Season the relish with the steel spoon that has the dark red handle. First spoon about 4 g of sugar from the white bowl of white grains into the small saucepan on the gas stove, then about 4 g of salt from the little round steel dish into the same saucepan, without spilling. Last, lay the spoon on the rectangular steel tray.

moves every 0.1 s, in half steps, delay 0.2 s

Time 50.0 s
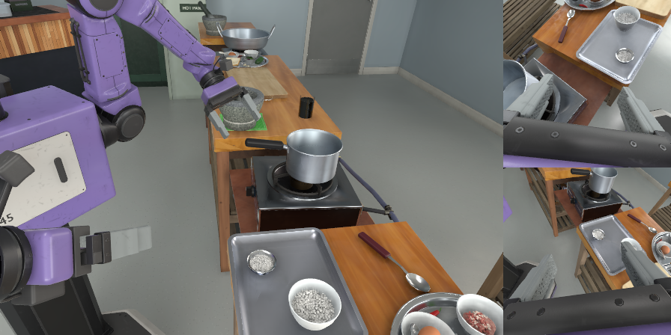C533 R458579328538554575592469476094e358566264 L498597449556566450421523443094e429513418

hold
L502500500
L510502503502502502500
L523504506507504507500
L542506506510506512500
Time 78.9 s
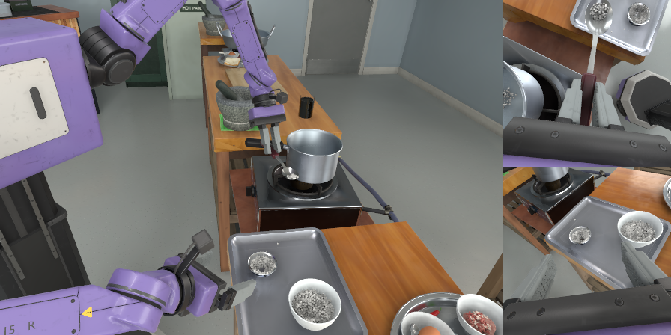C533 R494624352552554566579500438094e396563279 L522619461519586452407501464020e475503457

L551476617508496499500
L551482617510496500500
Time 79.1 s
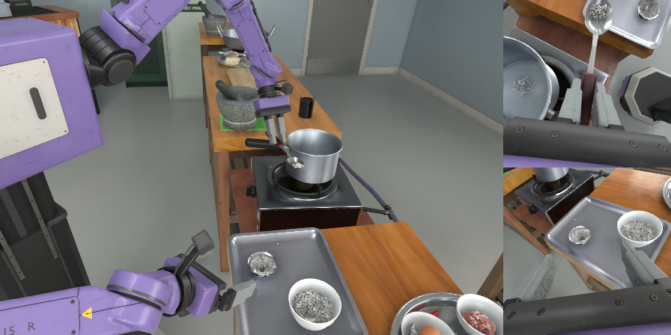C533 R494623351552554566578500438094e396563279 L526617471520587454407502463020e475505459

L549486617510496500500
L549490617512496498500
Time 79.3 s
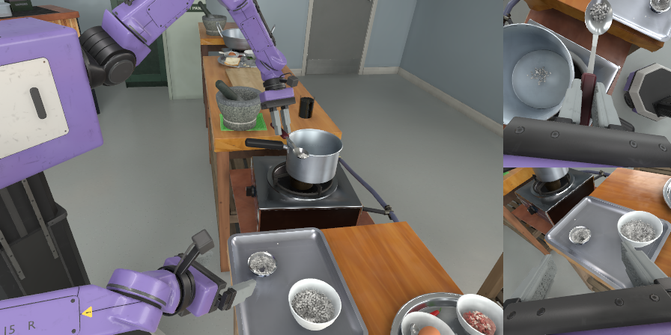C533 R494623352552554566578500438094e396563279 L531615481520588456408502462020e476508462

L549490617512496498500e514560539
L549490615517496496500
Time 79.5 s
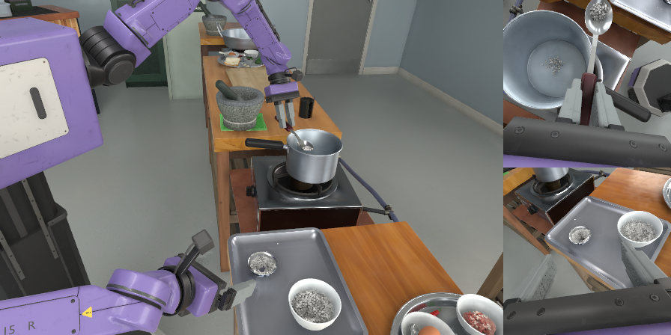C533 R494624352552554566578500438094e396563279 L534614488520589458408503461020e477510464

L548486607523496495500
L537478578536498491500
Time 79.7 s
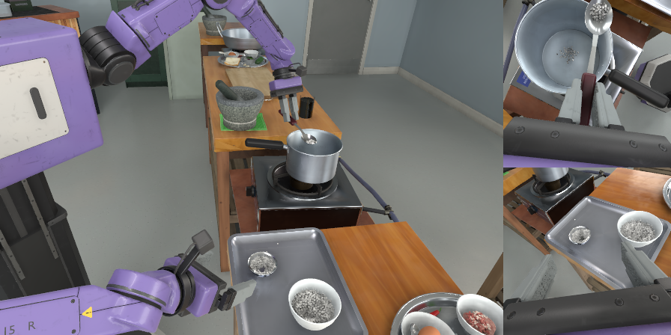C533 R494623352552554566578500438094e396563279 L538613498521590462408505461020e478515468

L525468546548498489500
L511460510559500487500
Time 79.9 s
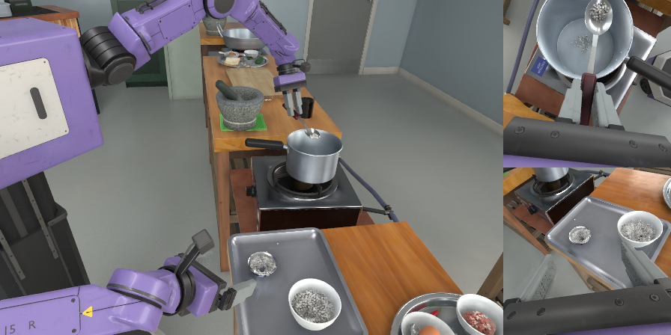C533 R494623352552554566578500438094e396563279 L542612508522592468409508460020e479521471

L500456484563500487500
L493460469565500488500
